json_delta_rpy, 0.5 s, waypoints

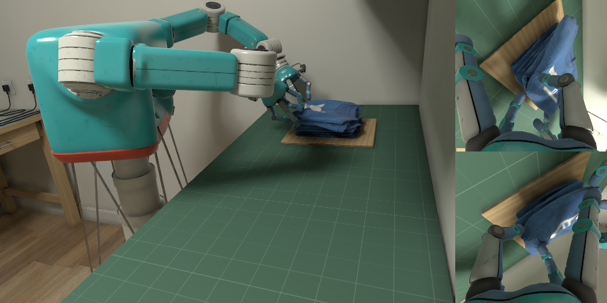R 492 75 81, 62 8 -78, 79 -6 61, 35, tips 0 -24 123, 92 0 113, 0 24 123, -96 0 109. L 544 204 84, 39 -48 -78, 87 -9 49, 35, tips 0 24 123, 96 0 108, 0 -24 123, -96 0 109. Base. Camera 305 -949 393, -2 93 -37, 99 -2 -11

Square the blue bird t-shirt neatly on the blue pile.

{"right": {"position": {"x": -84.5, "y": -75.8, "z": 68.9}, "grip": 0.29, "thumb": {"thumb_x": 0.0, "thumb_y": 0.2, "thumb_z": 0.5}, "index": {"index_x": 2.1, "index_y": 0.0, "index_z": -2.2}, "middle": {"middle_x": 0.0, "middle_y": 0.9, "middle_z": -0.1}, "ring": {"ring_x": -0.1, "ring_y": 0.0, "ring_z": 0.3}}, "left": {"position": {"x": -34.3, "y": 42.8, "z": 68.5}, "rotation": {"roll": -0.1, "pitch": 0.5, "yaw": 0.0}, "grip": 0.28, "thumb": {"thumb_x": 0.0, "thumb_y": 0.5, "thumb_z": -0.1}, "index": {"index_x": -0.5, "index_y": 0.0, "index_z": 0.7}, "middle": {"middle_x": 0.0, "middle_y": -0.8, "middle_z": 0.0}, "ring": {"ring_x": -0.1, "ring_y": 0.0, "ring_z": 0.3}}}
